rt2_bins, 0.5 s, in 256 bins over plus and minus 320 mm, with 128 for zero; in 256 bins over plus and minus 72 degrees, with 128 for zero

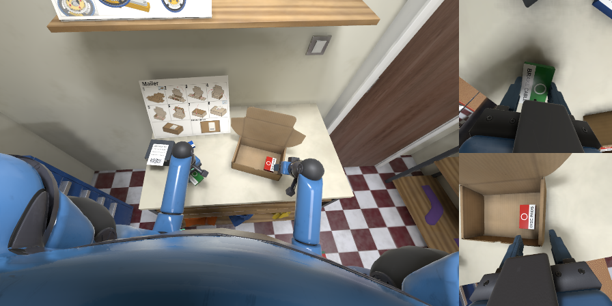R 464 -171 106, 42 15 -90, 6 -99 -14, 55. L 405 234 35, 0 0 -100, 81 -59 0, 54. Base. Head 8 60. Camera 103 23 825, 49 6 -87, 14 -99 1

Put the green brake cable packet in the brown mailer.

0 128 128 128 128 128 128 106 151 77 150 128 127 103 125 128 128 128 128 128
